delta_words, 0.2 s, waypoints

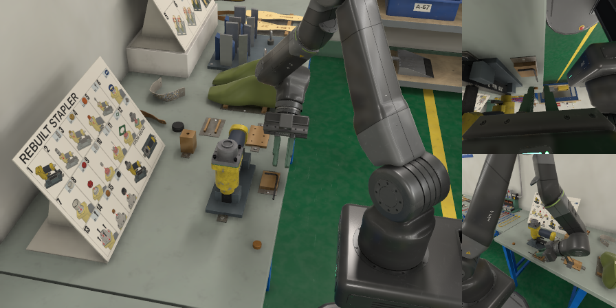R 131 809 985, -15 62 -77, 98 0 -19, 19. Base. Camera 1673, 0 62 78, 100 -1 0

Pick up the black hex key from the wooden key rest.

R left 9 down 4 near 2 tipnear 1 cw 1 B500500500
